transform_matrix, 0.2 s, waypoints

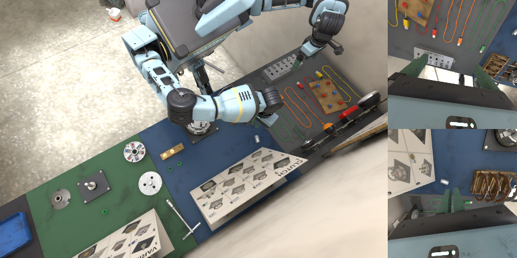R 530 -13 178, 1 0 -100, -98 -20 -1, 8. L 443 318 259, 1 1 -100, -1 -100 -1, 110. Base. Camera 686 -441 1053, -31 21 -93, 58 82 -1
right matrix: 0.201 -0.980 0.006 0.530 -0.980 -0.201 -0.001 -0.013 0.002 -0.006 -1.000 0.178; gripper: 0.008
left matrix: 1.000 -0.006 0.009 0.443 -0.007 -1.000 0.014 0.318 0.009 -0.014 -1.000 0.259; gripper: 0.110
base: 0.000 0.000 0.000

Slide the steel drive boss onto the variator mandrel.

right matrix: 0.201 -0.980 0.005 0.530 -0.980 -0.201 -0.004 -0.013 0.004 -0.004 -1.000 0.177; gripper: 0.048
left matrix: 1.000 -0.011 0.009 0.443 -0.011 -1.000 0.005 0.317 0.009 -0.005 -1.000 0.259
